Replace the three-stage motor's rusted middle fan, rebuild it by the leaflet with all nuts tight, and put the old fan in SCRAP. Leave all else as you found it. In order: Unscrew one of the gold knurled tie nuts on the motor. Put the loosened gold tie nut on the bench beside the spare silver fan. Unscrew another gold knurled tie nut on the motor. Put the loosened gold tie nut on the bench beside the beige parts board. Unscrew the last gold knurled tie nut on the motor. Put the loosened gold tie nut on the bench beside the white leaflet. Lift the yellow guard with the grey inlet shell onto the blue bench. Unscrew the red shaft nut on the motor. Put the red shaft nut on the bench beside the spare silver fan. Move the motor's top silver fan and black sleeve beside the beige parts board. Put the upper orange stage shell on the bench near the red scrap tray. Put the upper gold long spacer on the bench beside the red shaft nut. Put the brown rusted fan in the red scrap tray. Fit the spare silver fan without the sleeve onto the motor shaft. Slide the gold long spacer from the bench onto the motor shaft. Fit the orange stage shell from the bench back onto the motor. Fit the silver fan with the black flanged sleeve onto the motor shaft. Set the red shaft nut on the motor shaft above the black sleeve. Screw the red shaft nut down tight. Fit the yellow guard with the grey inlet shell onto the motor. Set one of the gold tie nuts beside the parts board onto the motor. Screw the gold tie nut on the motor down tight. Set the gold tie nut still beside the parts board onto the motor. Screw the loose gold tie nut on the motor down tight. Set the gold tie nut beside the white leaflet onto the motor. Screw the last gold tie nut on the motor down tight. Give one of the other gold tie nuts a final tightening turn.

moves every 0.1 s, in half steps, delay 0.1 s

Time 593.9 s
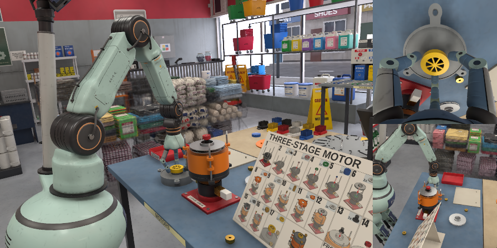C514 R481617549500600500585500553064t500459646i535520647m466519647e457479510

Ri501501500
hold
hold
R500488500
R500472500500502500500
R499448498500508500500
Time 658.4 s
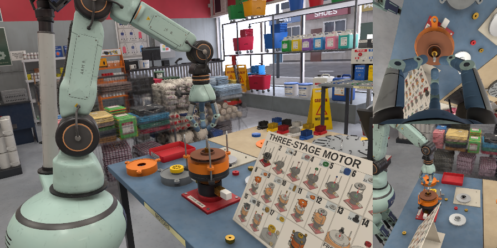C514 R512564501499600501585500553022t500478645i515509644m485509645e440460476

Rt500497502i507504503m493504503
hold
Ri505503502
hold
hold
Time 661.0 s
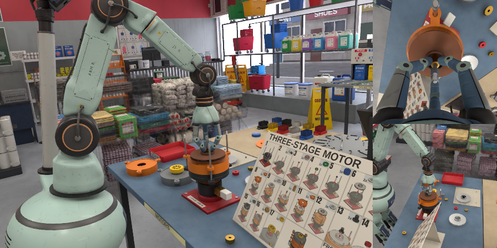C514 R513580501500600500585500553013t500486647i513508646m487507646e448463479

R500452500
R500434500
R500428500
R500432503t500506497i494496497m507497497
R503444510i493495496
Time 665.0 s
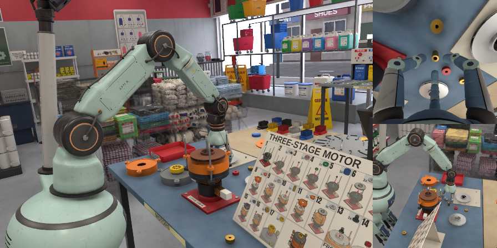C514 R526611548500600500585500553057t500462647i531518647m469518647e475490507

R499398498t500463500i534520500m466520500
R500396500t500472499i527515499m473515499
R499394498t500483499
R497394492
R496398485
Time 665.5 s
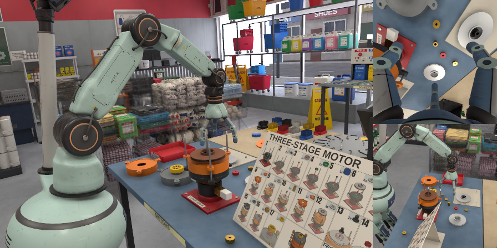C514 R525585547500600500585500553137t500423647i566538647m434538647e467480501

R494406472i501501500m499501500
R490420460
R484452447
R481480432
R476494415
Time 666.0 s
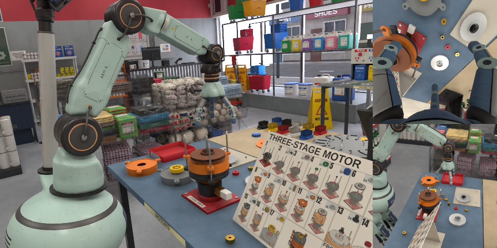C514 R522565534500600501585500553141t500422647i568539647m432539646e455468489

R471498403
R472500401
R471500403
R476500415
R482500433
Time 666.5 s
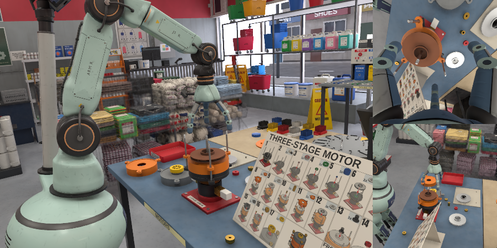C514 R515564508500600501585499553141t500422647i568539647m432539646e443461478

R486500453
R491500472
R497500487
R500500497
hold
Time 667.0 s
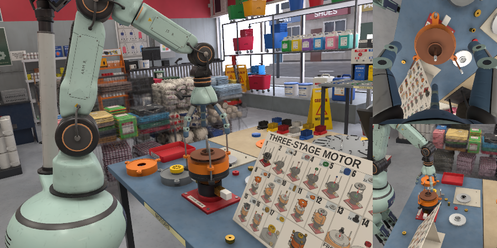C514 R513564501500600500585500553141t500422647i568539647m432539646e440460476

hold
hold
R503510500
R503522500
R503540500
R503554500
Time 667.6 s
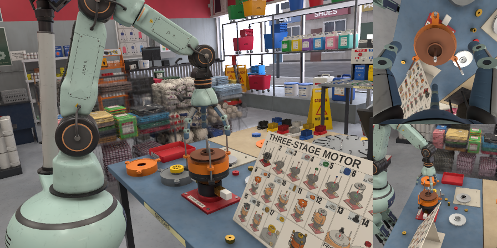C514 R513568501500600500585500553141t500422647i568539647m432539646e443461477

R500562500
R500562500
R500554500
R500540500t500506500i496498500m505497500
R499528498
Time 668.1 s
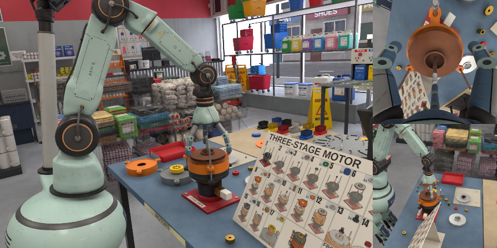C514 R513583501500600500585500553141t500422647i568539647m432539646e451464480

R500518500i496498500
R500508500t500502500i496498500m504498500
Rt500502500i496498500m504498500
Ri496498500m504497500
Rt500503500i497498500m504497500
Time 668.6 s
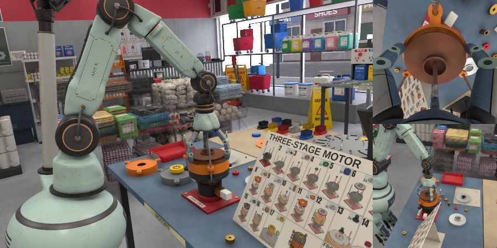C514 R513587501500600500585500553124t500429647i561535647m440534647e452465480

Rt500503500i501500500m504497500
Rt500503500m501500500
Rt500504501i492495501m508496501
Rt500519502i473484501m527485501
Rt500533499i456475495m543475494
Rt500537498i452472493m548472491
hold
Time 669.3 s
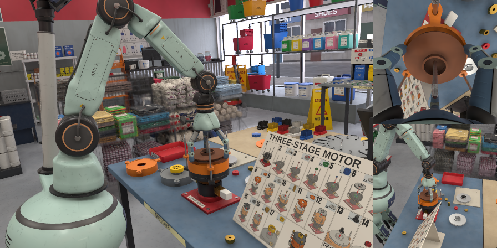C514 R513587501500600500585500553117t500433647i558534647m444532647e452465480

R498496501
R498490501m547474490
R500484500
R500478500
R498472501
R498466501
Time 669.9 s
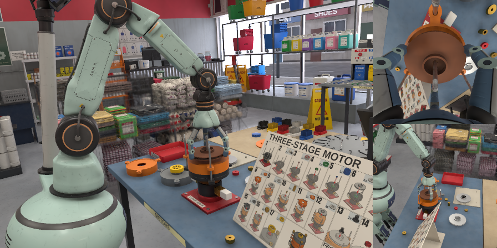C514 R513584501500600500585500553116t500433647i558534647m444531647e451464479

R498450501i454471492m547475490
R498434501
R498430501
R498438504
R491452522500496500500
